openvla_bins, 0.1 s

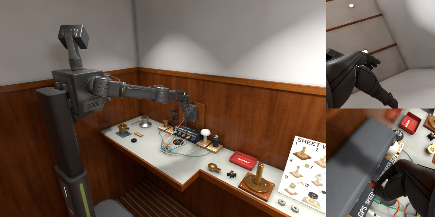R 184 77 1358, -16 59 79, 65 66 -37, 3, tips 12 29 104, 13 50 105, 5 38 53, -8 36 47, -18 35 43. L -443 -235 1356, -8 -90 43, -55 40 73, 81, tips 13 10 103, 18 -89 104, 3 -90 105, -11 -90 102, -24 -88 86. Base. Camera 731, -3 -94 -35

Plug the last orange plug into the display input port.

127 129 127 127 128 128 9 128 128 128 128 130 128 128 128 128 128 128 128 128 128 128 129 128 129 128 128 128 255 128 128 128 128 128 128 128 128 128 128 128 128 128 128 128 128 128 128
